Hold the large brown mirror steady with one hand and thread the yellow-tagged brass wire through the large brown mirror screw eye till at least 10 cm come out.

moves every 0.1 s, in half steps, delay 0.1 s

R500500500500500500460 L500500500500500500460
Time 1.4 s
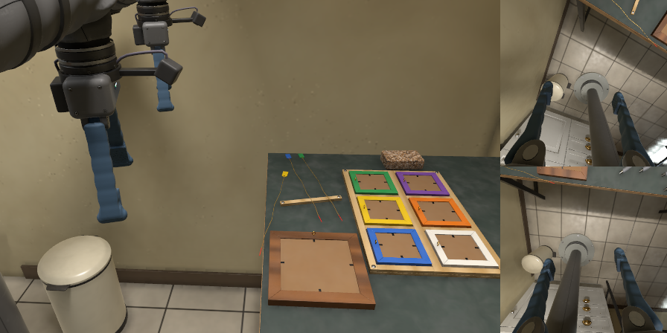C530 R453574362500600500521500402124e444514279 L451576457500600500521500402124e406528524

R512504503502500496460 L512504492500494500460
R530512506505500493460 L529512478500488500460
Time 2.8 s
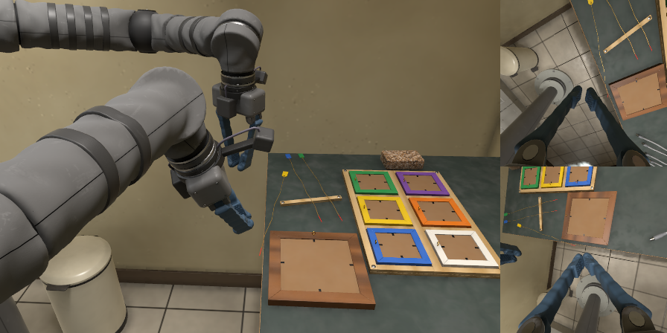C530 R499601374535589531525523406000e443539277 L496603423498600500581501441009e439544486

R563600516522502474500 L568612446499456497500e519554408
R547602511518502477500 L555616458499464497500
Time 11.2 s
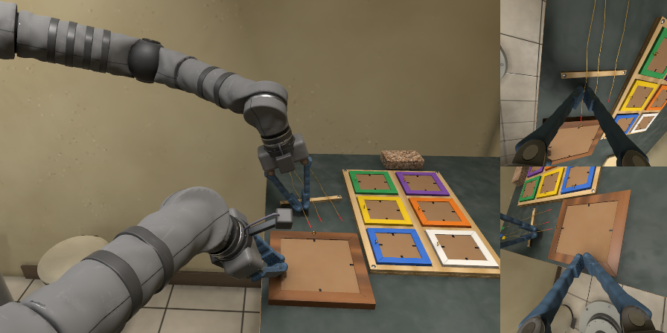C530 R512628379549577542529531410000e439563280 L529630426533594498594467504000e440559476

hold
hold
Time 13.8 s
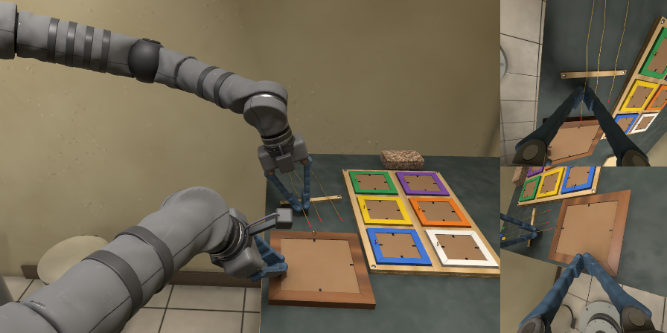C530 R512628379549577542529531410000e439563280 L529630426533594498594467504000e440559476

L505500487
L506500481
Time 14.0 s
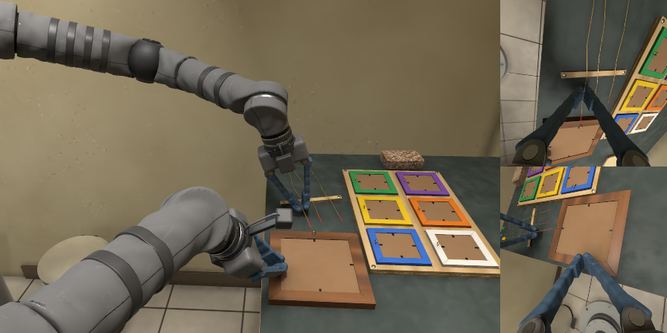C530 R512628379549577542529531410000e439563280 L529630426533594498594467504000e440559476

L505500483
L503500484
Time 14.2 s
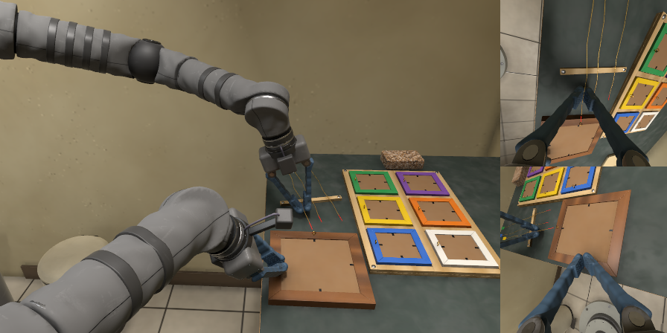C530 R512628379549577542529531410000e439563280 L530630424533594498594467504000e441558474

L504500484
L503500482
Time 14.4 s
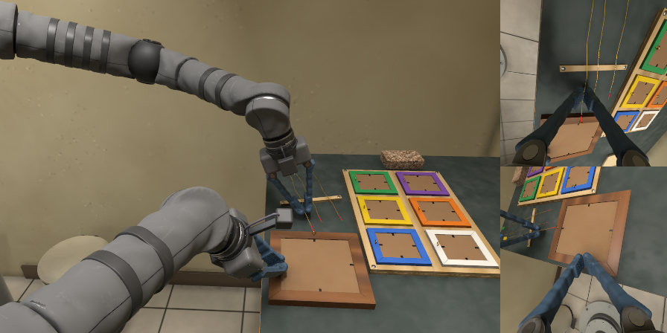C530 R512628379549577542529531410000e439563280 L530630423533594498594467504000e441558473

L504500480
L504502476
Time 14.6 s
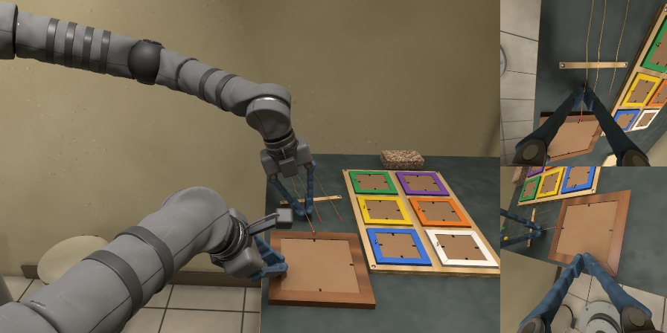C530 R512628379549577542529531410000e439563280 L530630421533594498594467504000e442558472

L504502471
L506504459
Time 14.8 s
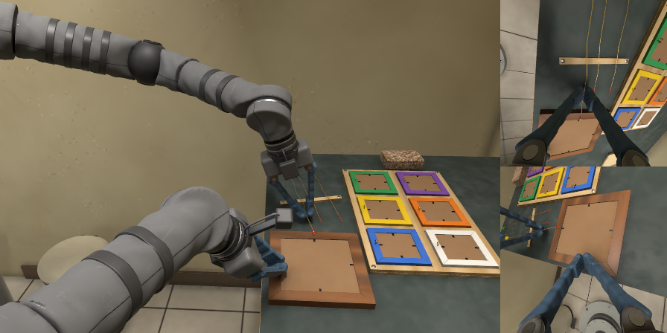C530 R512628379549577542529531410000e439563280 L530630419533594498594467504000e442558470

L506504450
L506504455
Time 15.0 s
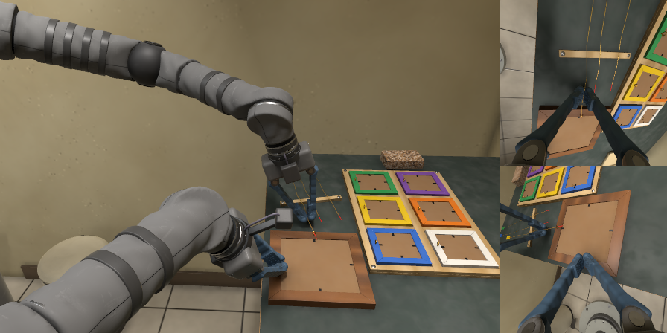C530 R512628379549577542529531410000e439563280 L531630416533595498594467504000e443558467

L504502465
L503500482e507490483
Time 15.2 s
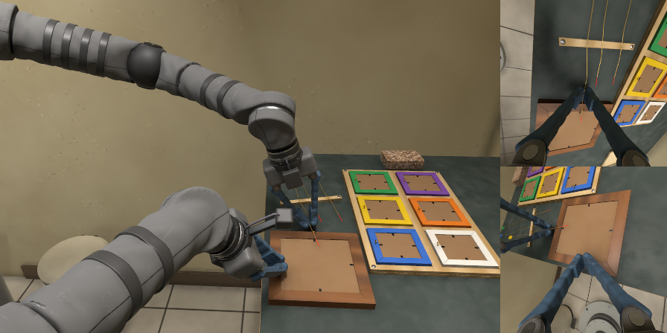C530 R512628379549576542529531410000e439563280 L531631412533595498595468504000e444558464

L502500490500500500519
L503496499
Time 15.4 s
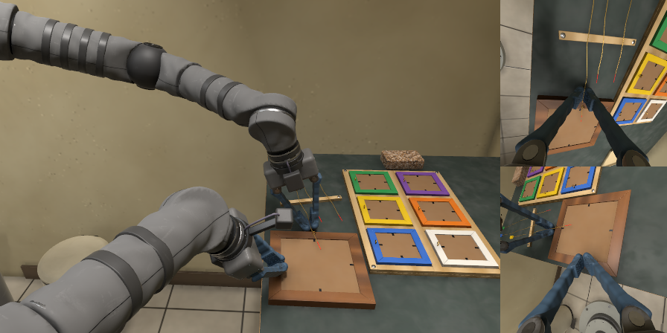C530 R512628379549576542529531410000e439563280 L531631410533595498595468504000e444558462

L502496501
L502496501
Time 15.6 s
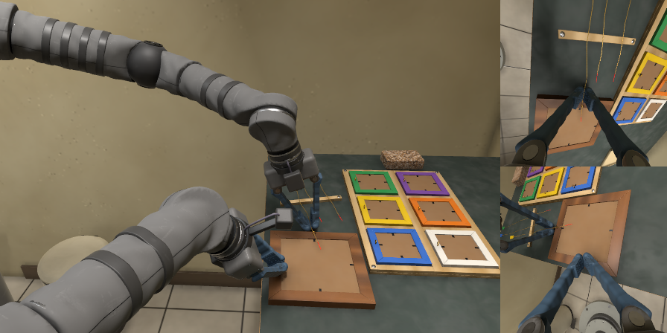C530 R512628379549577542529531410000e439563280 L532630410533594498594467504000e445557461

L500498500
hold
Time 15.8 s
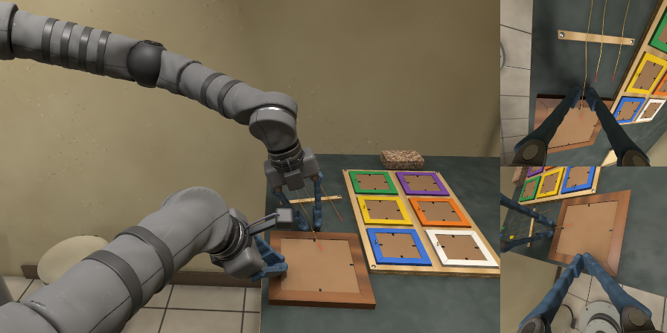C530 R512628379549577542529531410000e439563280 L532630410533594498594467504018e445557461

hold
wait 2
L497502512500496504500
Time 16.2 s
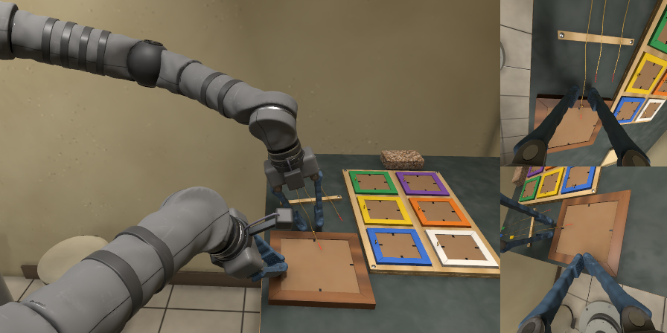C530 R512628379549577542529531410000e439563280 L532630410533594498594467504019e445556462

L495502528500490511500
L492502549501484518500
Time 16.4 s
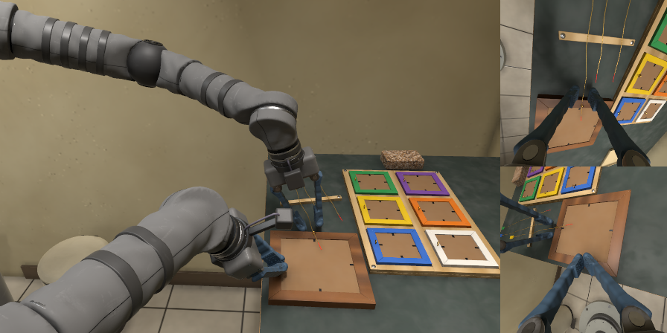C530 R512628379549576542529531410000e439563280 L531630411531595498595469505019e445556462

L491502561501480524495
L491502563501480524500
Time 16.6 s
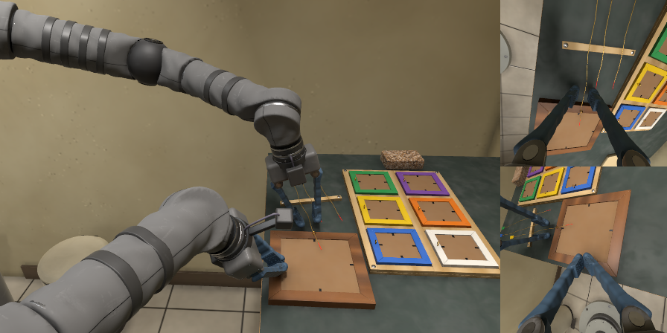C530 R512628379549576542529531410000e439563280 L531630415526596500596474509019e445556462

L491504561501482522500
L492512549502488516500
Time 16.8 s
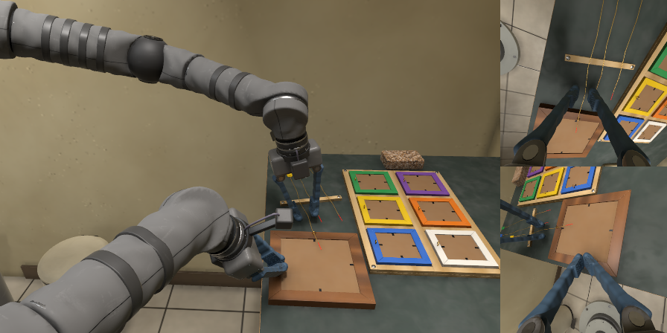C530 R512628379549576542529531410000e439563280 L530630421519598501597481515019e445554461

L494516534
L498514521
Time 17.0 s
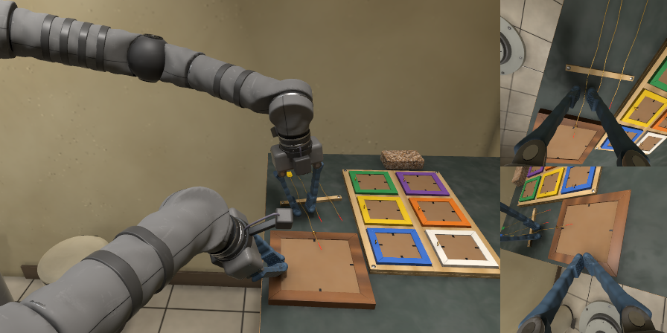C530 R512628379549576542529531410000e439563280 L529631425515599502597485518014e446553460

hold
hold
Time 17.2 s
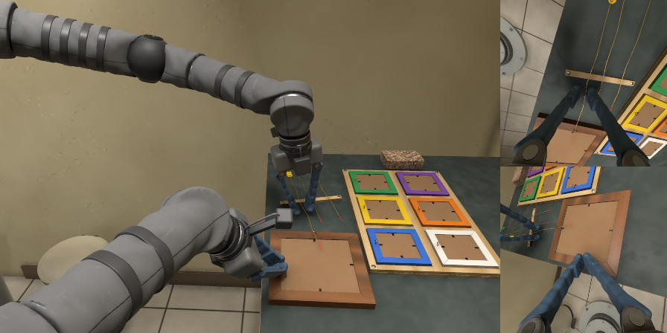C530 R512628379549576542529531410000e439563280 L529632427514599503597486519014e446554460

L500502500500500500486
hold
hold
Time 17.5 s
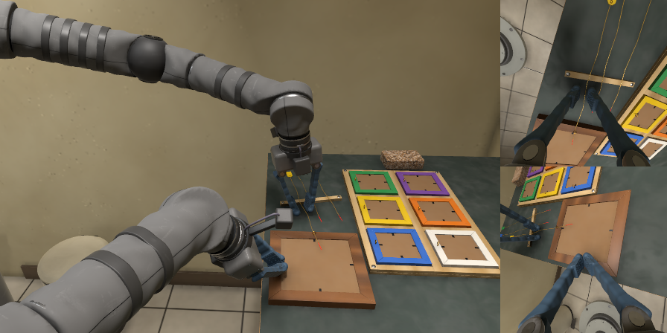C530 R512628379549576542529531410000e439563280 L529632427514599503597486519014e446554461

hold
hold
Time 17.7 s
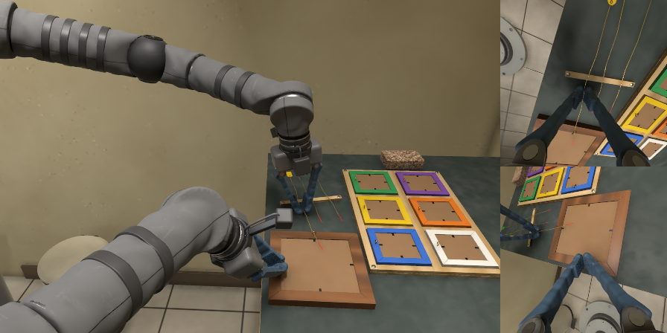C530 R512628379549576542529531410000e439563280 L529632427514599503597486519000e446554461

hold
L501500498
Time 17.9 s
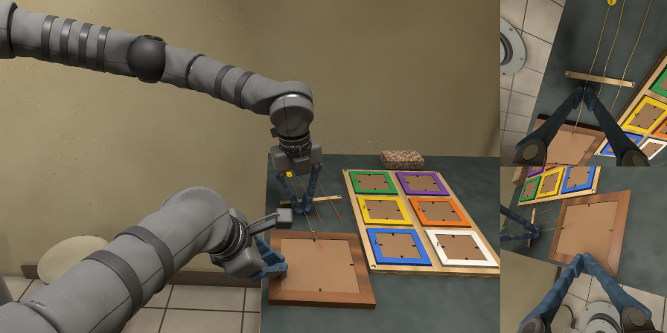C530 R512628379549576542529531410000e439563280 L529632427514599503597486519000e446554461

L502500490
L502498479
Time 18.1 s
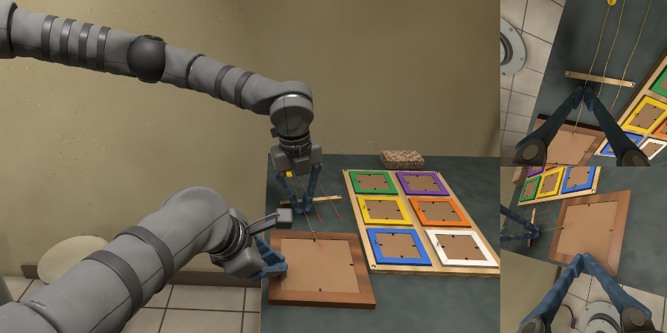C530 R512628379549576542529531410000e439563280 L529632427514599503597486519000e446554461

L504496465500502500500
L505494457500504500500
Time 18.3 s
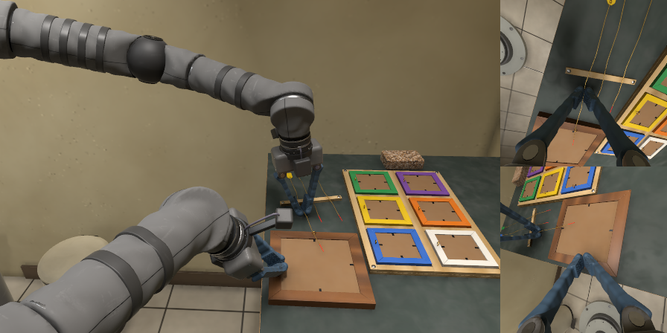C530 R512628379549576542529531410000e439563280 L529632425514599502597486519000e446554459

L507494448
L507492447500504500500
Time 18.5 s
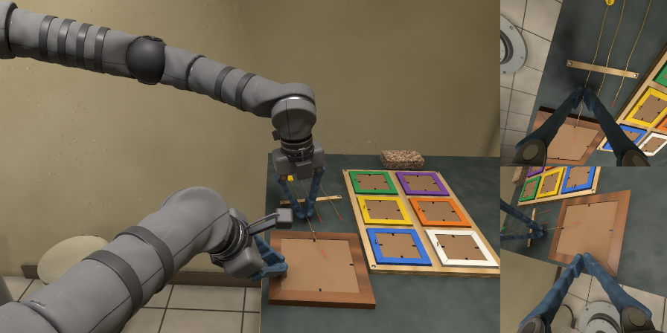C530 R512628379549576542529531410000e439563280 L529632421514599502597486518000e446553457

L506490444500504500500
L507488448500504500500
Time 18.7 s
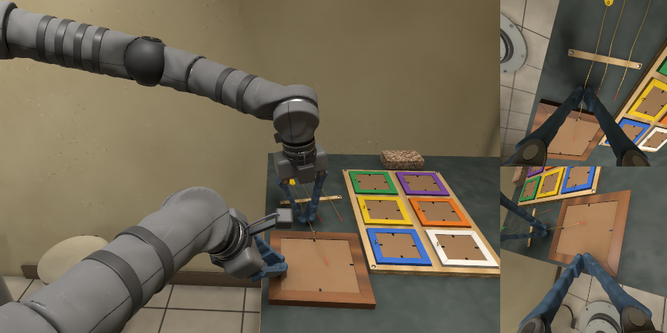C530 R512628379549576542529531410000e439563280 L530631417514599502598486517000e447553452

L505492458500504500500
L504496471
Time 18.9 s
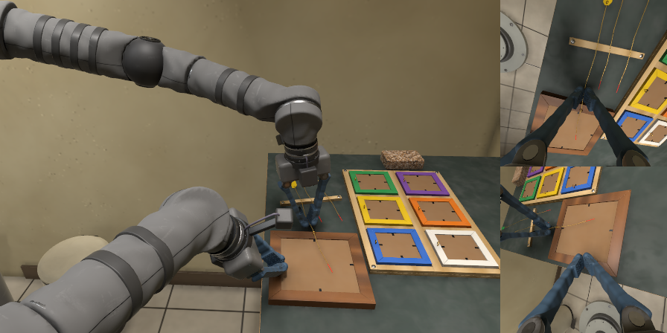C530 R512628379549576542529531410000e439563280 L530630412514599502598486515000e447552447

L503500484
L501500492
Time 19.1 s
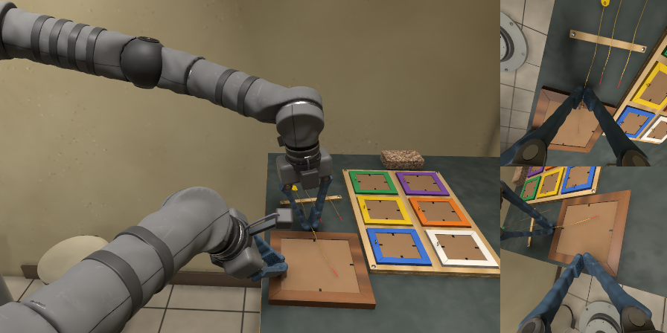C530 R512628379549576542529531410000e439563280 L531630409514599502598486515000e448551444

hold
hold
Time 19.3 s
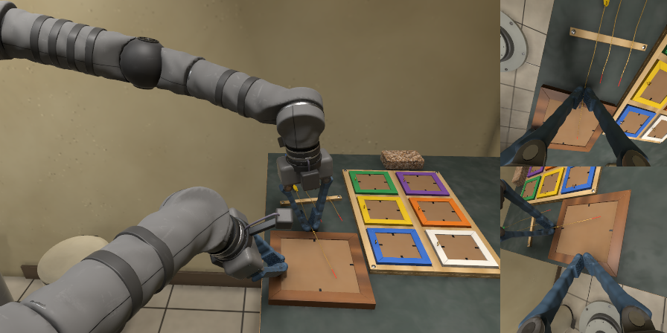C530 R512628379549576542529531410000e439563280 L531630409514599502598486515000e448551443

hold
hold
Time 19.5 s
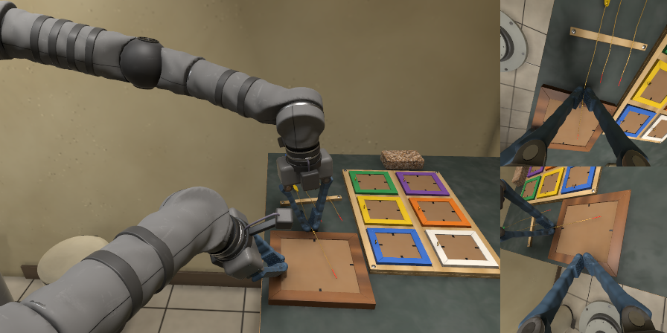C530 R512628379549576542529531410000e439563280 L531630409514599502598486515000e448551443

hold
hold
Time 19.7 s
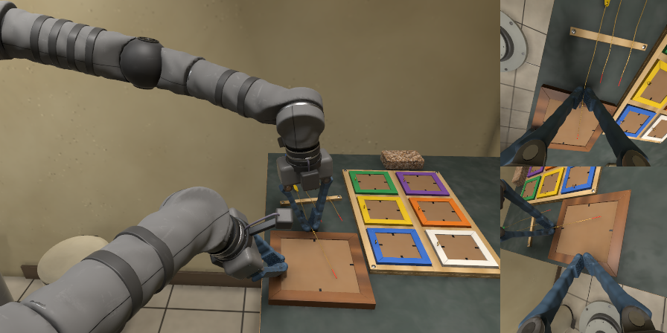C530 R512628379549576542529531410000e439563280 L531630409514599502598486515000e448551443

hold
hold
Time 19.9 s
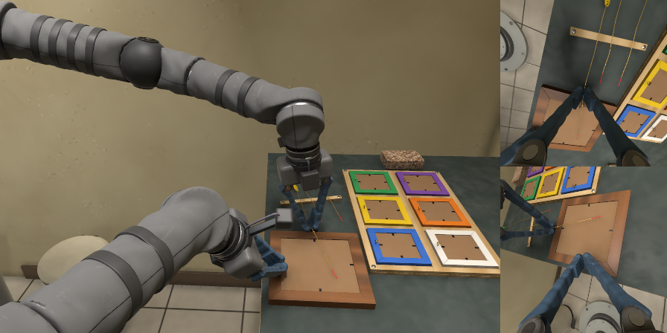C530 R512628379549576542529531410000e439563280 L531630409514599502598486515000e448551443

hold
hold
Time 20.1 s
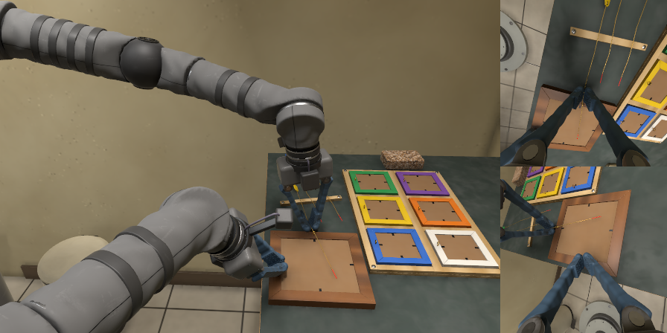C530 R512628379549576542529531410000e439563280 L531630409514599502598486515000e448551443

hold
hold
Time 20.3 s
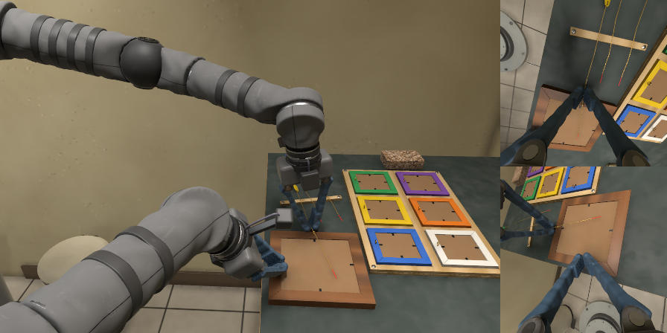C530 R512628379549576542529531410000e439563280 L531630409514599502598486515000e448551443

hold
hold
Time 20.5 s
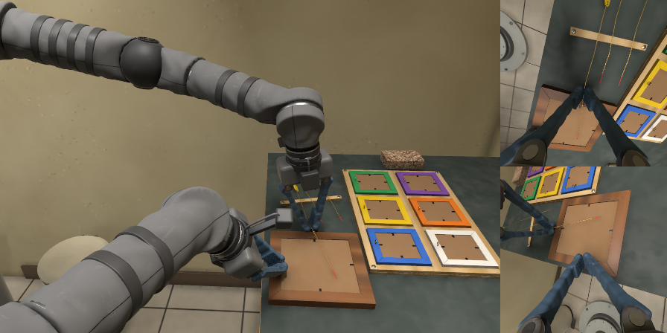C530 R512628379549576542529531410000e439563280 L531630409514599502598486515000e448551443

hold
hold
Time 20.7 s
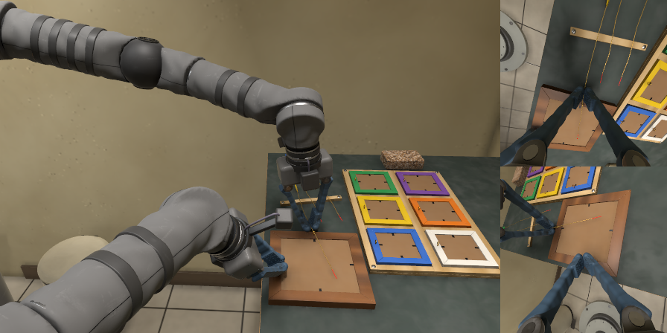C530 R512628379549576542529531410000e439563280 L531630409514599502598486515000e448551443

hold
hold
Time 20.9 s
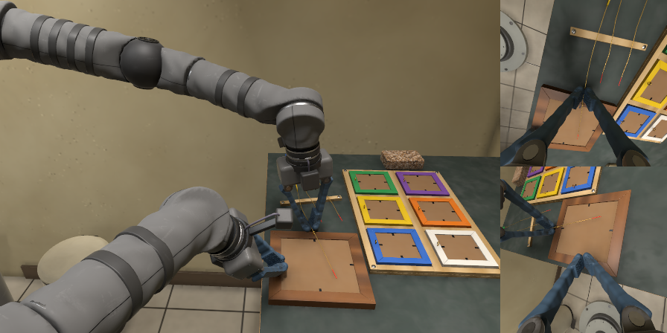C530 R512628379549576542529531410000e439563280 L531630409514599502598486515000e448551443

hold
hold
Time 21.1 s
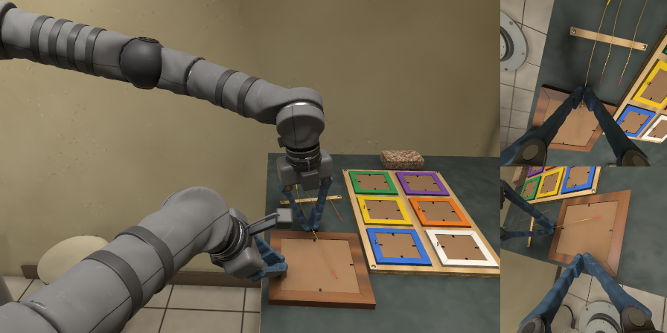C530 R512628379549576542529531410000e439563280 L531630409514599502598486515000e448551443

hold
hold
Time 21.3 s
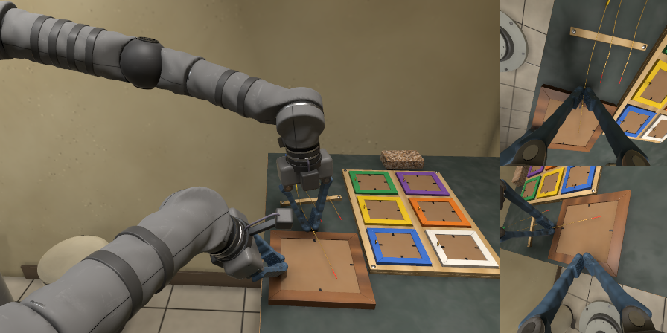C530 R512628379549576542529531410000e439563280 L531630409514599502598486515000e448551443

hold
hold
